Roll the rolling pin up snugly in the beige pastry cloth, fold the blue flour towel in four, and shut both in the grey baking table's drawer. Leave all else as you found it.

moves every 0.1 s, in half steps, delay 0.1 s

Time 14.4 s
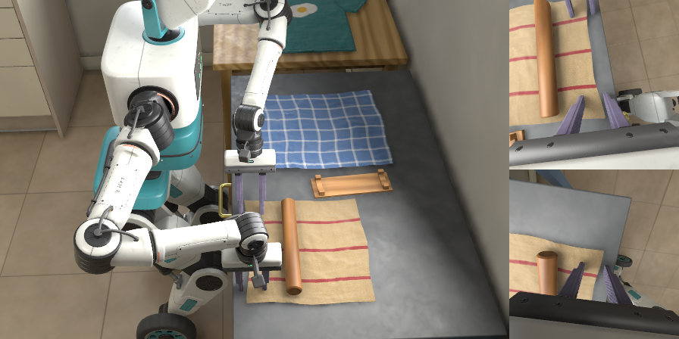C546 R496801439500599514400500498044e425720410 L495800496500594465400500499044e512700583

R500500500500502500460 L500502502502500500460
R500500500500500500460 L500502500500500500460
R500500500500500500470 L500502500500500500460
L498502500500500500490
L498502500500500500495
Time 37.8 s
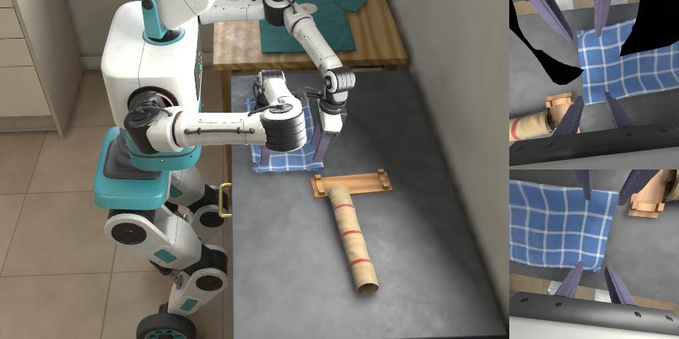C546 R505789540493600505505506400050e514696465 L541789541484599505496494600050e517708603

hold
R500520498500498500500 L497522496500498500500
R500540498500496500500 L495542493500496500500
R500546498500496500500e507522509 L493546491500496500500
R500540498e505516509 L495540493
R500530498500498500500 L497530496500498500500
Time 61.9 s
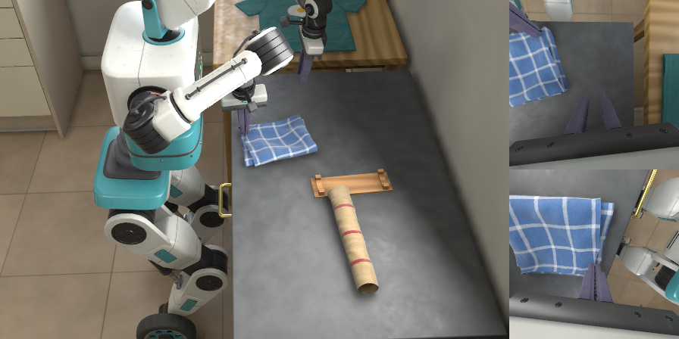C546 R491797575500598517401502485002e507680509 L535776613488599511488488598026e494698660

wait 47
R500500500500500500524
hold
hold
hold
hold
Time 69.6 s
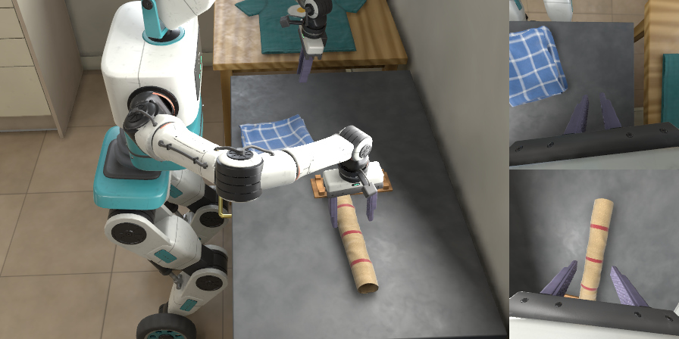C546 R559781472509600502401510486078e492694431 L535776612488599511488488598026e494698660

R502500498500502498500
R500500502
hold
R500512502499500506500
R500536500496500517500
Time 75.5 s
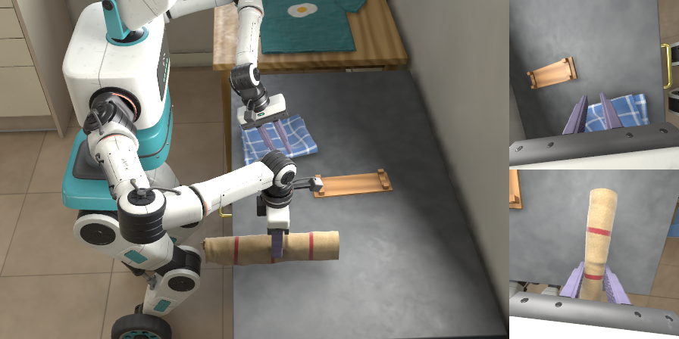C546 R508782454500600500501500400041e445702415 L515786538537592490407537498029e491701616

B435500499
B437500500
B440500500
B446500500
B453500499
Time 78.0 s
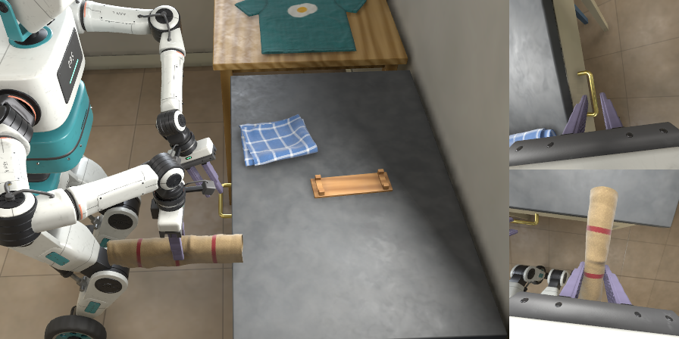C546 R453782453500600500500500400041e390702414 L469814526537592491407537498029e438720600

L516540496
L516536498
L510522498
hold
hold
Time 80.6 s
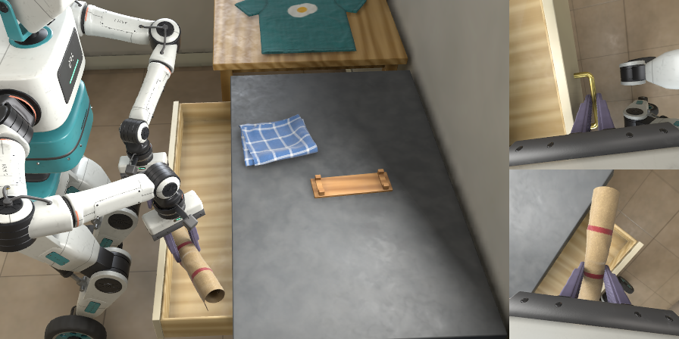C546 R457788454510599503412510454041e388704413 L422823523506599489400505496012e436728599

R508506501503552495500 L385508501500504528500
R506506499503548495500 L403508503502504524500
R504504499503542495500 L421508502503504520500
R502500502502526498500 L448508504502504514500
R500498500
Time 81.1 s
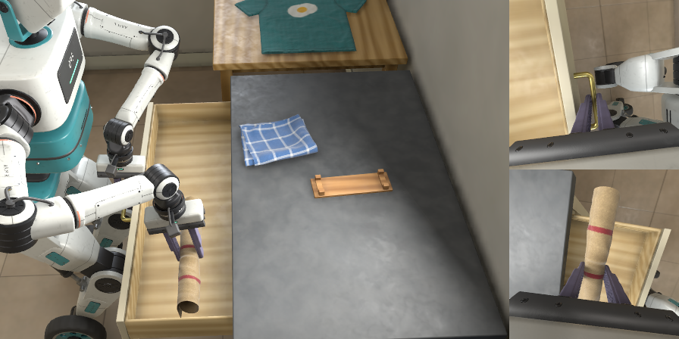C546 R459790454514599500401514496041e389705413 L402823523490599488401490496012e435734597

R500498500500502500500
hold
hold
R498498500
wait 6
R497520523501500504500 L488504502501502504518
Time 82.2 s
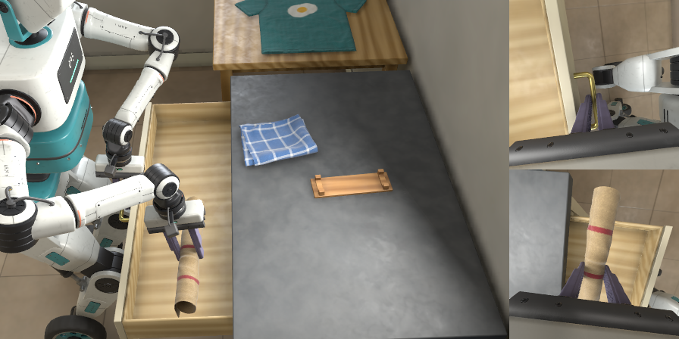C546 R459790454514599500401514498041e389705413 L401823523490599488401489496012e435734597

R497544545501500508500 L496500501500500500500
R498562563500500510500 L498500500
R497572573500500510500
R492580566501500508500 L498500500
R488580550501500506500 L500496500
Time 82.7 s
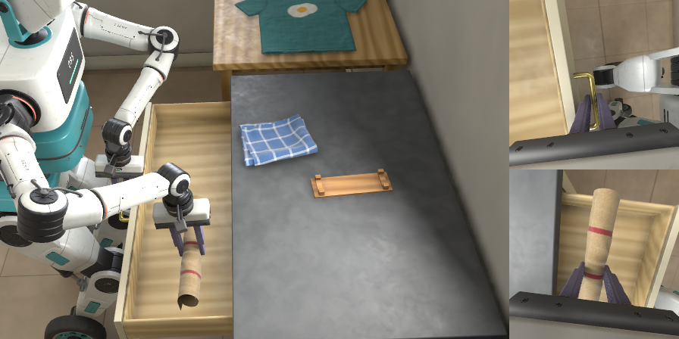C546 R458803467506600499400506498040e403706420 L401823523490599488401489496026e435734597

R483574533 L502472500
R479566519 L504444499
R473550508 L506426501
R470534503 L515418504500498500520
R469526499 L544428511499482496500
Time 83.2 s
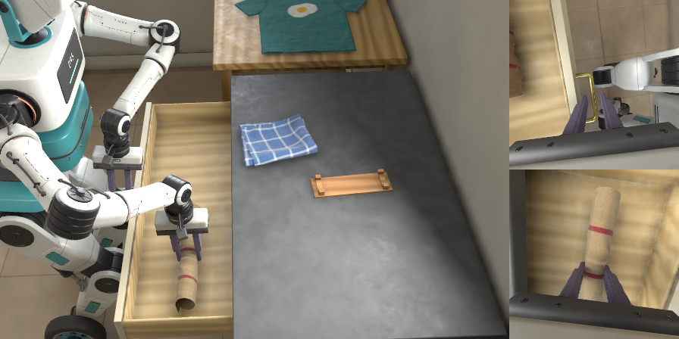C546 R453822475503600500400503498040e412714426 L402812523490599488401489497030e436728598

R471524498 L576446519499464492500
R482514501 L599460525498452490500
R492506499500500500527 L611468527498450488500e501464546
L618472528498450486500
L618472530500448486500
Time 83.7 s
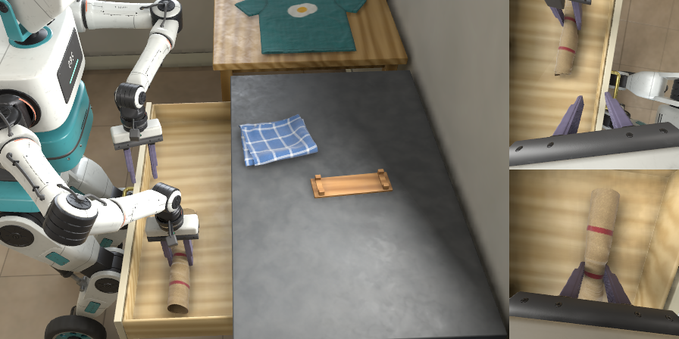C546 R447827475504600500400504498040e410717425 L423798528502599485407496464050e438717610

L616472531500448488500
L616472531498450488500
L616472533498450486500
R502496500 L616470533498448486500
R500478500 L614470531498448486500
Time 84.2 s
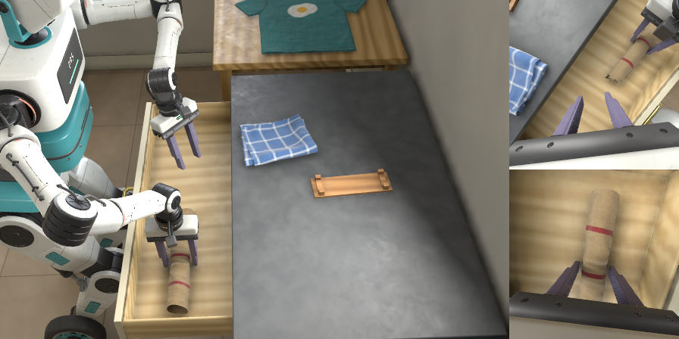C546 R447827475504600500400504498067e410717424 L455790537520597489435505424050e437712618

R498458500 L614472531498450486500
R498440500 L614476531498450486500
R498432500 L614480529500450486500
R498440500 L611490521500454486500
R498454498 L607502514498460488500
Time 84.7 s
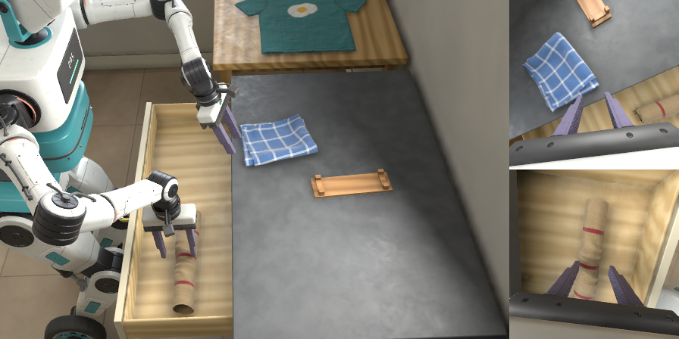C546 R447815475504600500400504498067e406712421 L487783546533594501479508402050e438710614

R500476500 L605514510498464490500
R500494500 L600518505498466490500
L583518501498470490500
L563514500501478492500
L535508501501490494500
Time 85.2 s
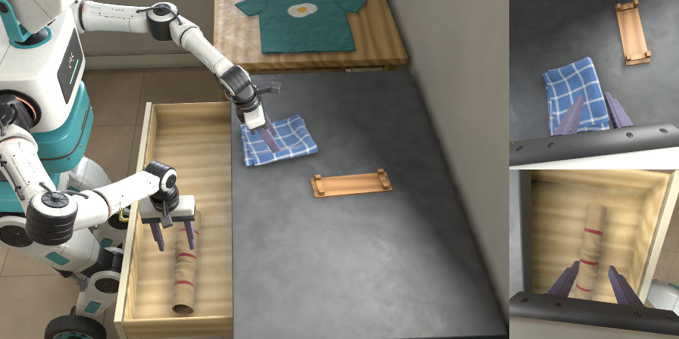C546 R447809475504600500400504498067e404710420 L515786549538592513515507401050e437715594

hold
hold
hold
R500500500
hold
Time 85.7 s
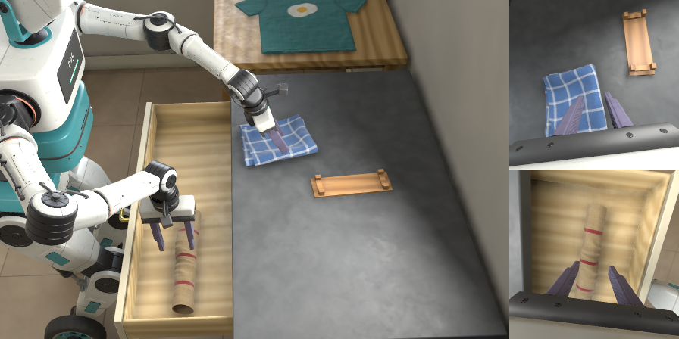C546 R447809475504600500400504498067e404710420 L519787549540590515520507402050e436717589

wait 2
R502498500
hold
R500500500
hold
L500512500
L502532498
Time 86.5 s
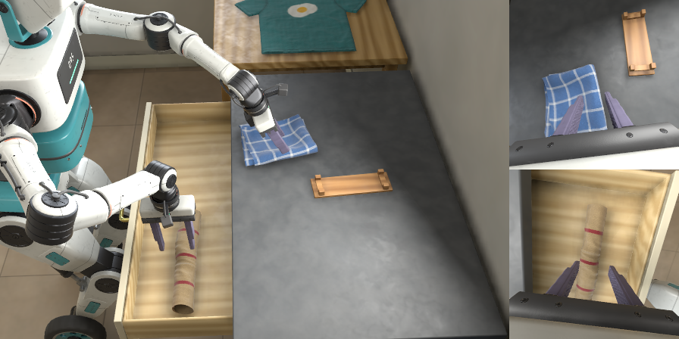C546 R447809475504600500400504498067e404710420 L519787549540590515520507402050e436717589

L502546498
L502548498
L502540498
L500530498
L500516500
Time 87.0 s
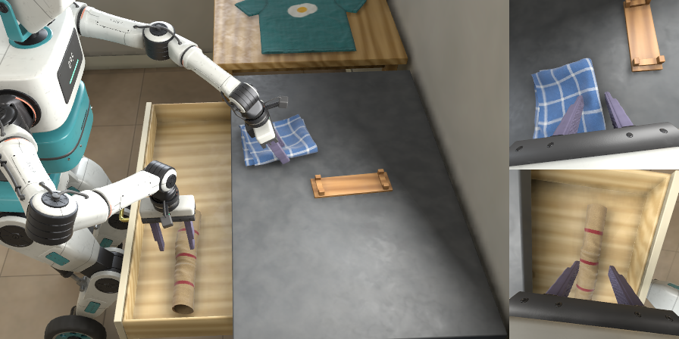C546 R447809475504600500400504498067e404710420 L519797548540590515520507402050e435723585

hold
hold
L500500500500498500460
L500500500500498500460
L500502498500500500460
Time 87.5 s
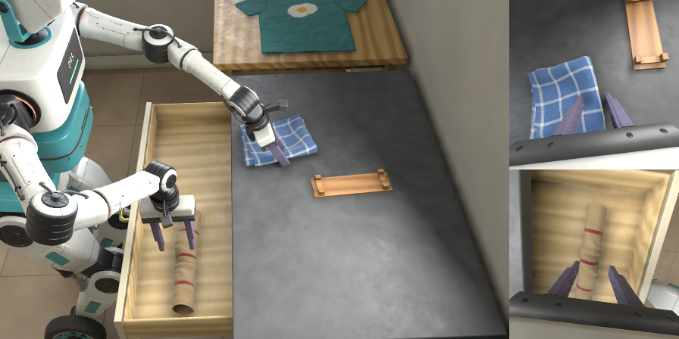C546 R447809475504600500400504498067e404710420 L519799548540590515521507402050e434724584

L500500500
L500500500500500500490
L500502502500500500495
L500504500500500500495
L500502500500500500495
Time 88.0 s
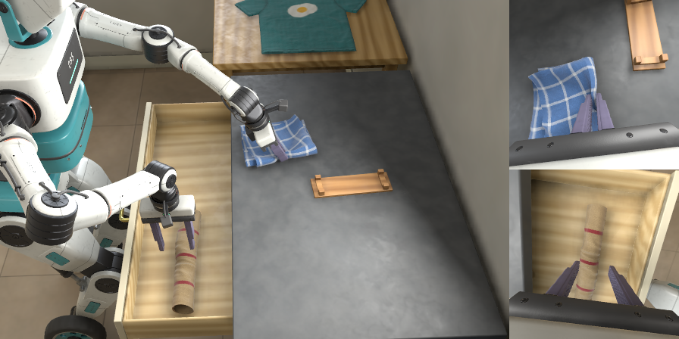C546 R447809475504600500400504498067e404710420 L519799548540590515521507402011e434724584

L500502500500500500490
L500500502500500500490
L498502500500500500495
L500502500500500500500
hold
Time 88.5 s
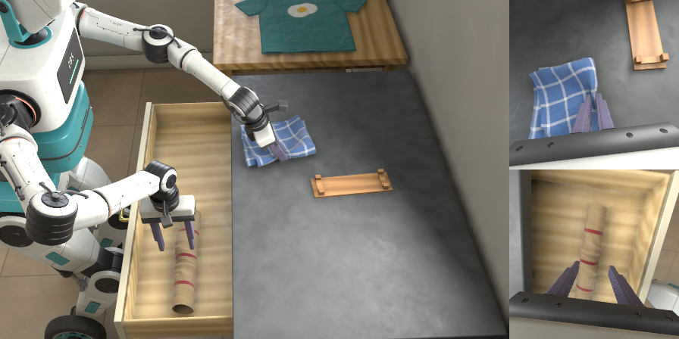C546 R447809475504600500400504498067e404710420 L519799548540590515520507402011e434724584

hold
hold
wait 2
L500480500
L500456500
L499440504
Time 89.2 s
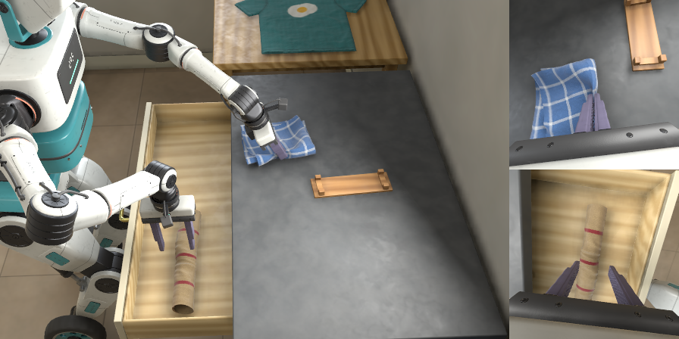C546 R447809475504600500400504498067e404710420 L519796548540590515521507402003e435724585

L493436509498502500500
L484428517496508503500
L478420526494512503500
L472414531494514501500
L471414533494514501500
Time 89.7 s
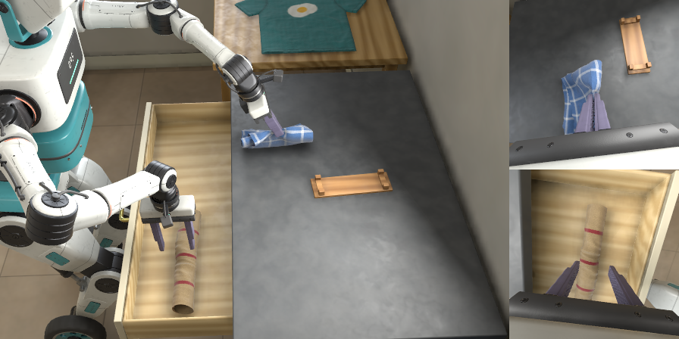C546 R447809475504600500400504498067e404710420 L515777553541591510514504401003e438712600

L472418531496514503500e492446566
L474424528496512503500e488452556
L479438521496510503500e490468542
L484456517496508503500e493486531
L493478507e496492515
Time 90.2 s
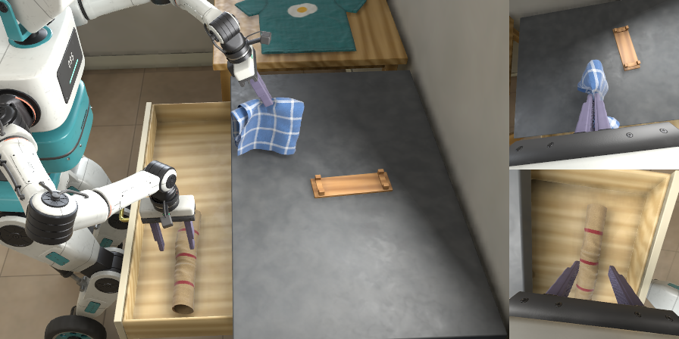C546 R447809475504600500400504498067e404710420 L509758560541591502503501400003e436700618

L498494502
L500500500
hold
hold
hold
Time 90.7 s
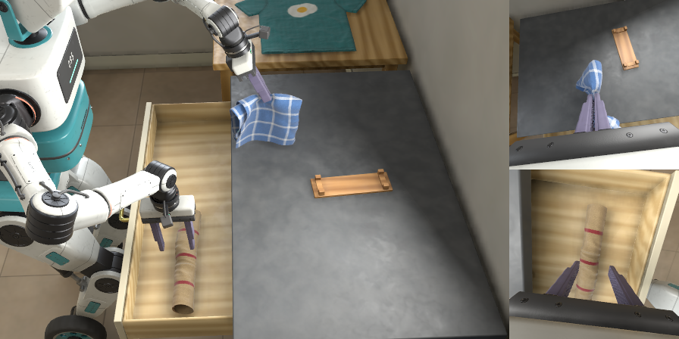C546 R447809475504600500400504498067e404710420 L508755561541591501502500400003e435698620

hold
hold
hold
hold
hold
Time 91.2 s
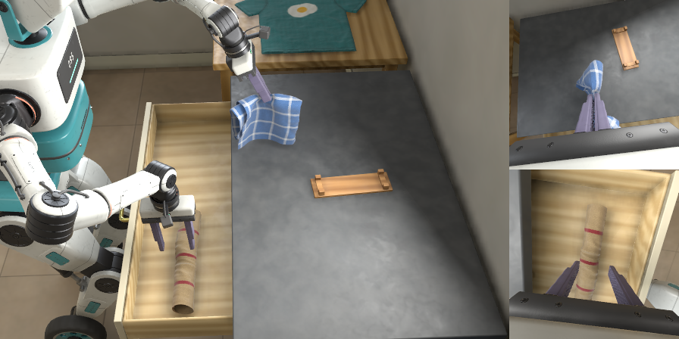C546 R447809475504600500400504498067e404710420 L508755561541591501502500400003e435698620

hold
hold
hold
hold
hold
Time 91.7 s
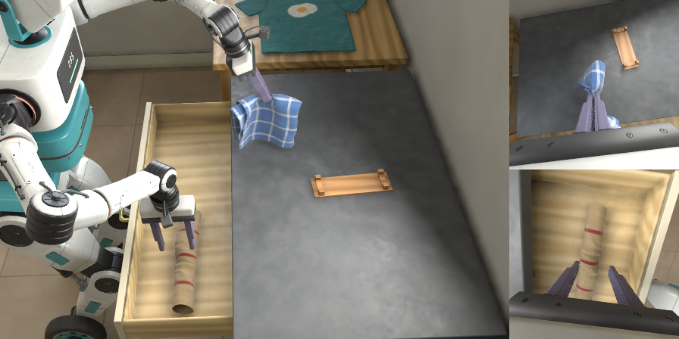C546 R447809475504600500400504498067e404710420 L508755561541591501502500400003e435698620

R490472502500500500460 L478500514
R476444504500500502460 L450500530
R454436519501500504460 L424498546
R435446536499500508460 L410498556
R421470553498500512460 L400500562
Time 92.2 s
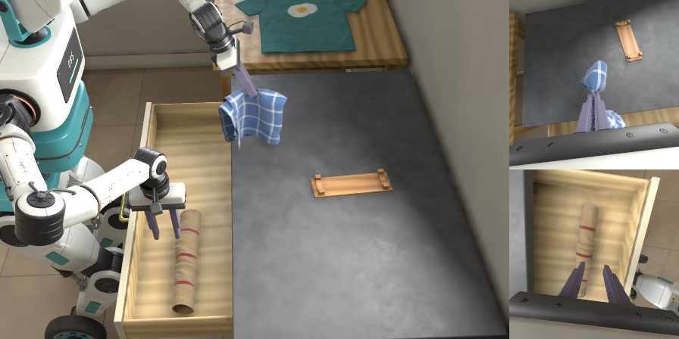C546 R439798478502600500400502498032e400707418 L495755568542591500502500400003e432698631

R413494566498500514472e538488523 L395500565
R408506573500500516500e552492537 L393500565
R408506575500500516500 L393500565
R410504574500500516500 L395504565
R410506574500500516500 L396510562
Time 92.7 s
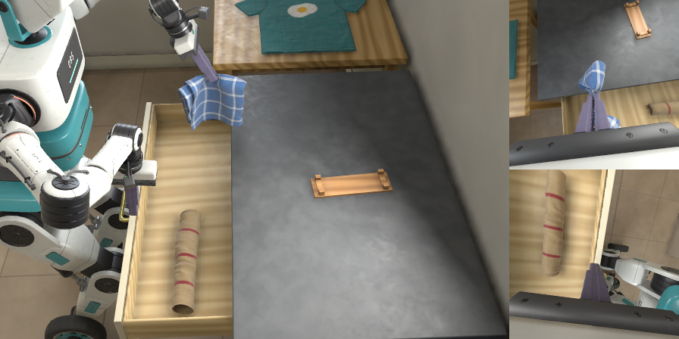C546 R418796495490600499401490498000e410705425 L470755584542591500502499400003e418698655

R412508574501500518500e568512573 L411534552e440514556
R418516571500502516500e565522581 L429562539
R443538561502502510500e554536575 L455586523
R467558550503500506500 L477600508
R487564536 L489600496
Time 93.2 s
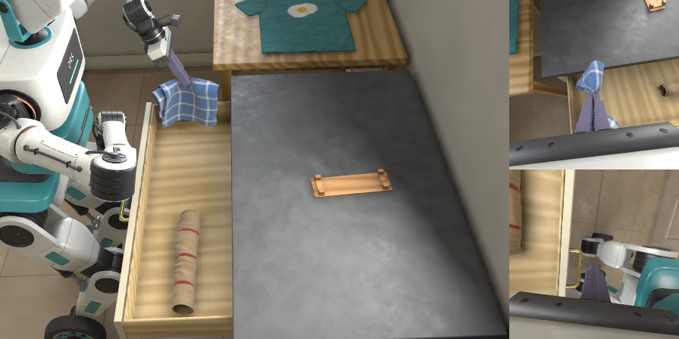C546 R395802515477597499403477498000e428710446 L448770597541591501502500400003e404704669

R498556525 L494594487
R500532514 L497588480
L500584472e534540472
L500576462e544538457
L500570449e549542448
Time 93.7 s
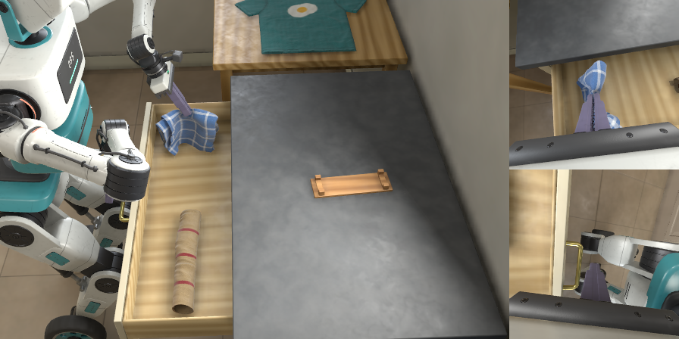C546 R394812520476597499403476498000e432719454 L447795591540591501502500400003e411717665

L501564443e547546440
L501562439e545546434
L500560435
L500556435
L501550439
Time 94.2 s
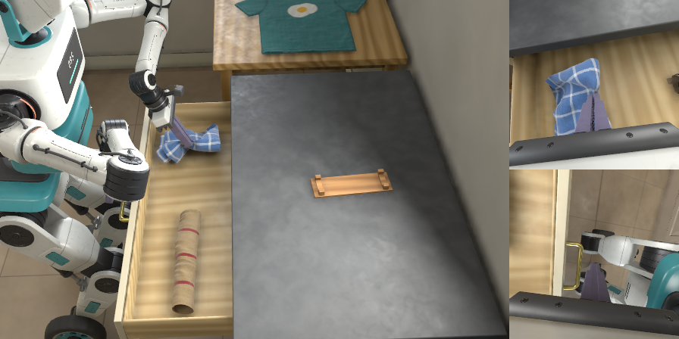C546 R394812520476597500403476498000e432719454 L447813574540592501502500400003e424729648

L501544441
L501534443
L500528445e516522443
L500522447
L499518456
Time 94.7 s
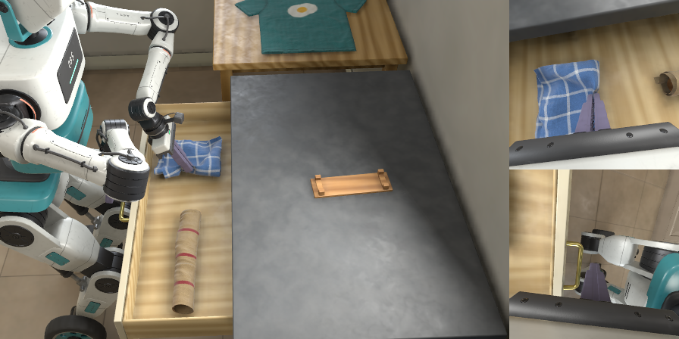C546 R394812520476597500403476498000e432719454 L447824559540591501502500400003e429739631

L500510474
L501504492
hold
hold
hold
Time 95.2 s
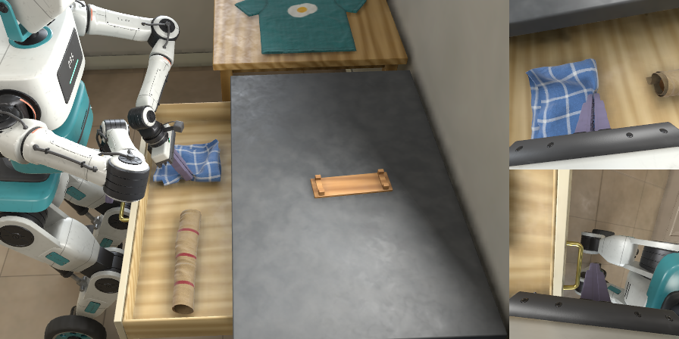C546 R394812520476597500403476498000e432719454 L447826554540591500502500400003e430742625

L500500500502500500537
hold
hold
hold
hold
hold
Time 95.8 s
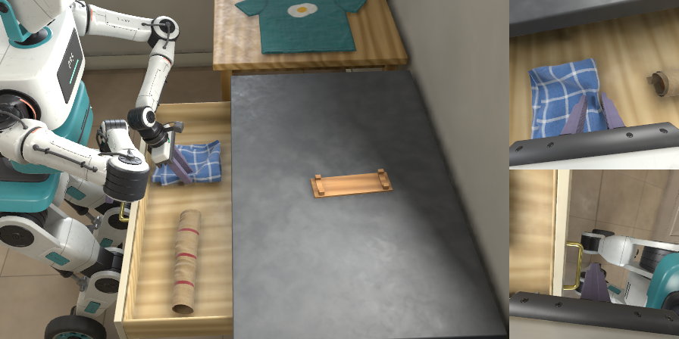C546 R394812520476597500403476498000e432719454 L447826554540591501502500400041e431742624

L500496500500500500510
L501474496
L501448492
L500420500
L500404516500500500510e510446525
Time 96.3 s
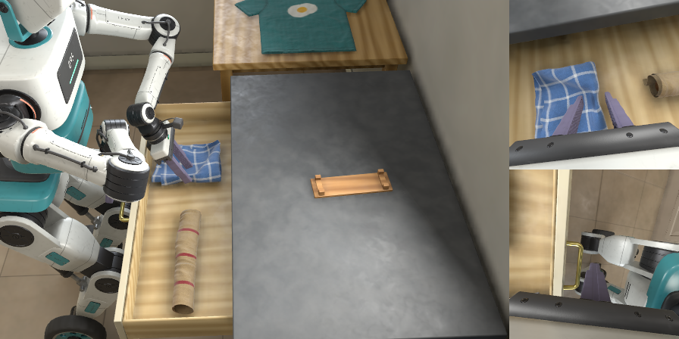C546 R394812520476597500403476498000e432719454 L447820553541591501502500400050e431740624

L503406548e499440559
L506416576e485436585
L509426596
L510432604
L510436608
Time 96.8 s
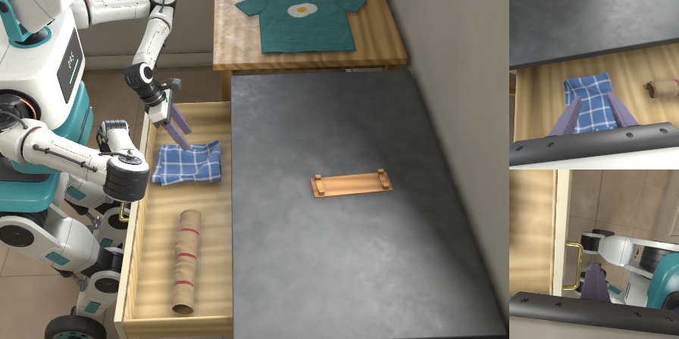C546 R394812520476597500403476498000e432719454 L448795568541591501502500400060e429724642

L510438604
L507450584
L505464560
L503480532
L502494510500500500500
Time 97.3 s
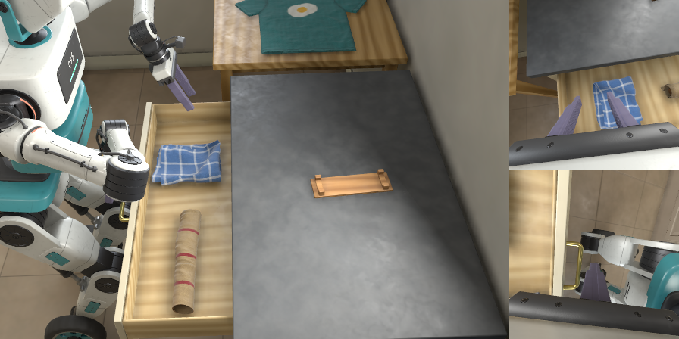C546 R394812520476597500403476498000e432719454 L451780593541591501502500400060e410714666

hold
hold
hold
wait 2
L502500502
hold
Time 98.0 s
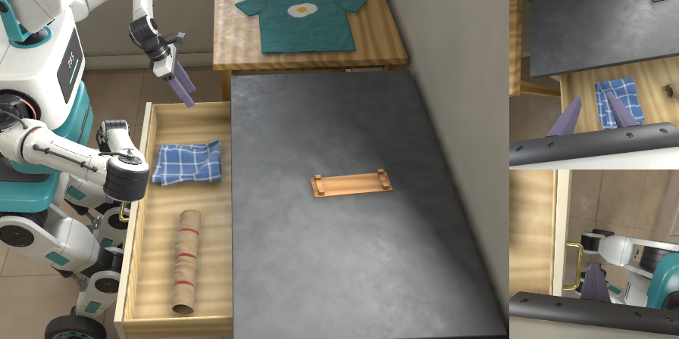C546 R394812520476597500403476498000e432719454 L451780594541591501502500400060e408714667

hold
hold
R501522506
R502542514
R503550518
R509548517
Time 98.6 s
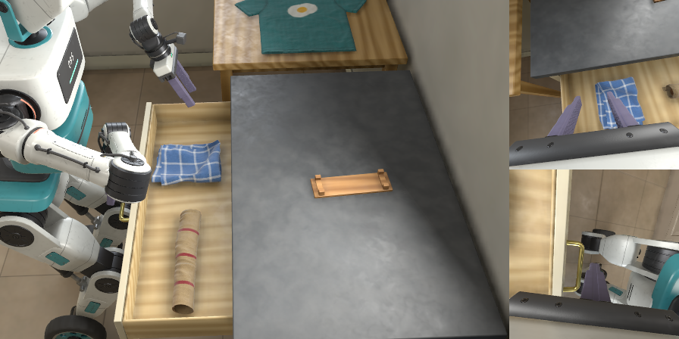C546 R394817521476597500403476498000e433723456 L451780594541591501502500400060e408714667

R518532509e502514514
R527512504e502494502
R533502503
R547502503
R571502503
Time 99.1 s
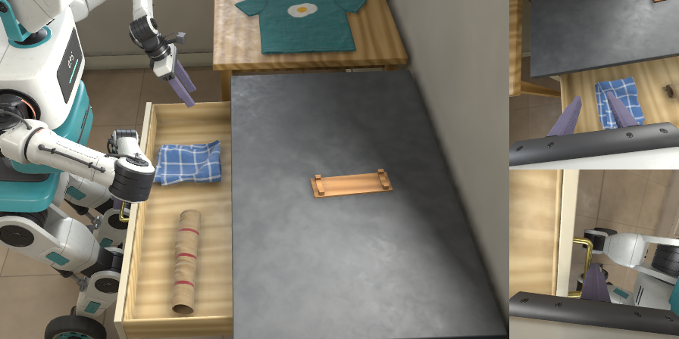C546 R397824524474596499404474498000e433726459 L451780594541591501502500400060e408714667

R587502503501502492500 L502502500
R602502503500502484500
R614502503501502478500
R628502503500502476500
R636502503502502473500e505478507
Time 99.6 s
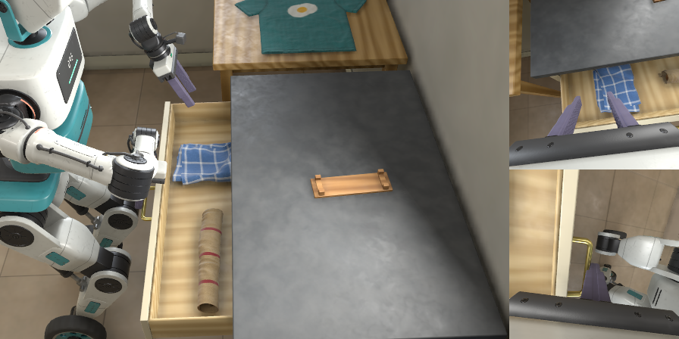C546 R415824524480598499402480497000e434723458 L451780594541591501502500400060e408714667

R638502503502502471500
R636500501500502472500
R636498501500502474500
R634498502500504474500
R626496501502504473500
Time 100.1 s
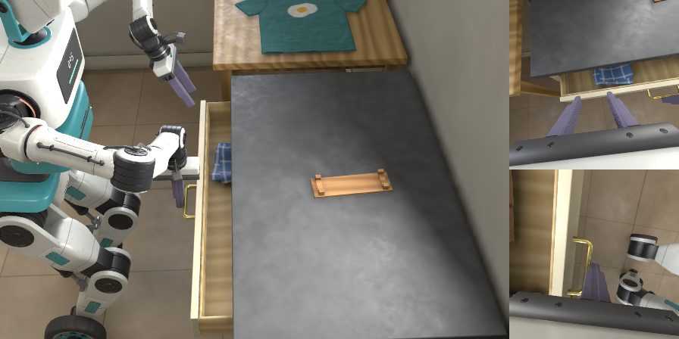C546 R446824525499600500400499497000e435720461 L451780594541591501502500400060e408714667

R613496501500502476500
R595494500501502480500
R579494498502502484500
R558494497e504494512
R546494497
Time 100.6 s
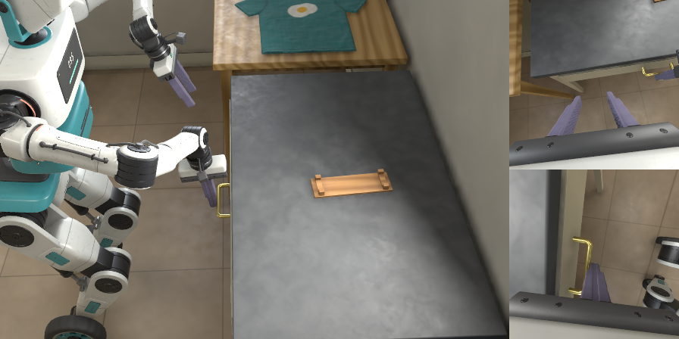C546 R468825525513599500401513498000e436721464 L451780594541591501502500400060e408714667

R538494496
R538494496
R538494496
R538494496
R532494497
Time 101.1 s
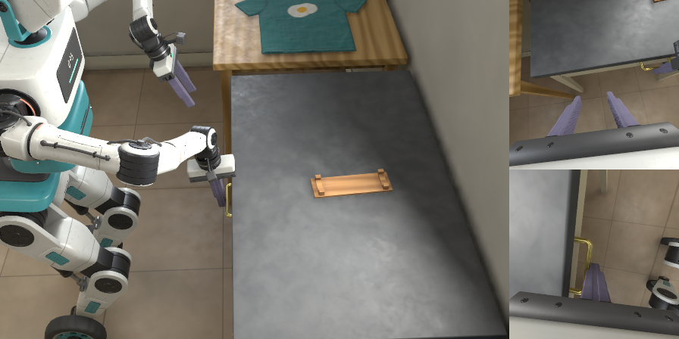C546 R474825526514599501401514497000e436721466 L451780594541591501502500400060e408714667

hold
hold
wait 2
R524494496
R528494496
R532494497
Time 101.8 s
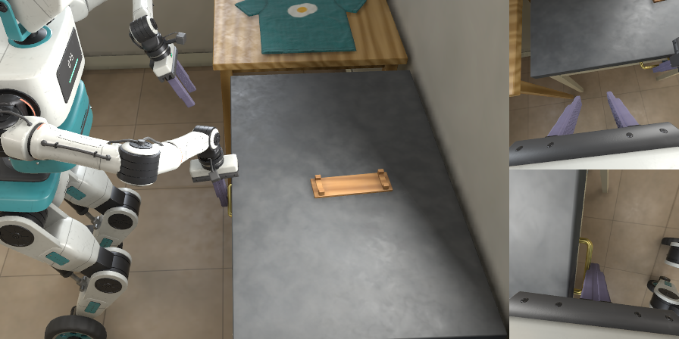C546 R476825526514599501401514497000e436722467 L451780594541591501502500400060e408714667

R536494497
R502502500500500500500
hold
hold
hold
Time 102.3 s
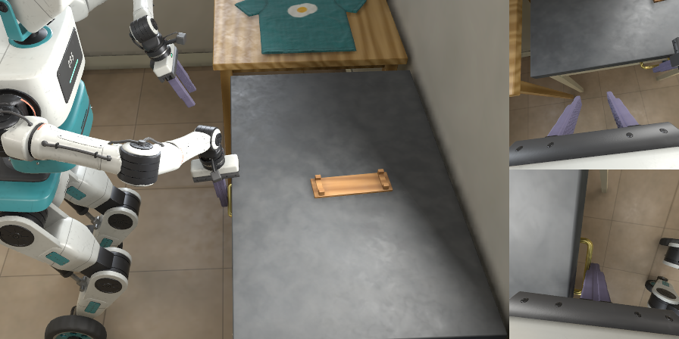C546 R476825526513599501401513497000e437722467 L451780594541591501502500400060e408714667

hold
hold
R478494499
R453488499500500500540
R439476495500500500540
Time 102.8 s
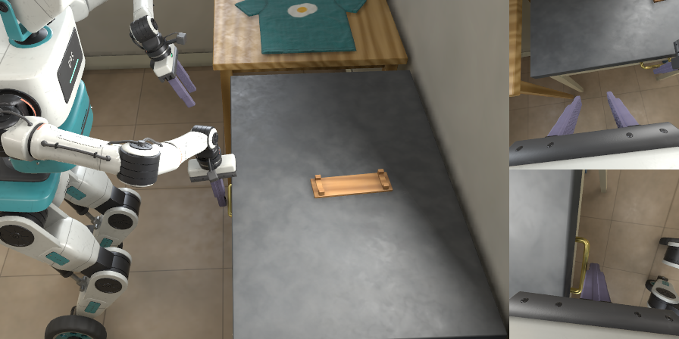C546 R473824526513599501401513497000e436721466 L451780594541591501502500400060e408714667

R438462489500500498540
R445440482500502498540
R456418476500502498531
R462406474e479436455
R461406472500500500500e475438457
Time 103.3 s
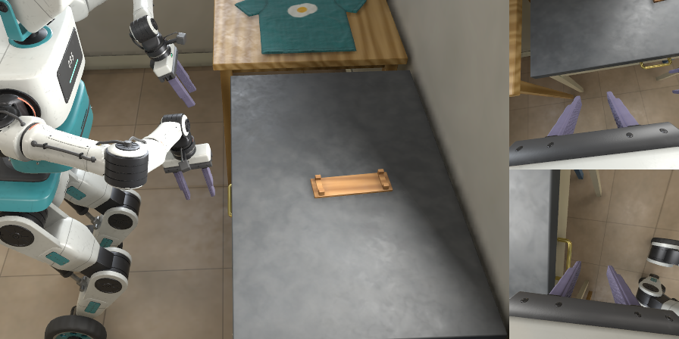C546 R458808521516599501401516498060e433712456 L451780594541591501502500400060e408714667

R463406471500502498500e469440456
R465412473
R470430478498500500500
R479448485
R489474492
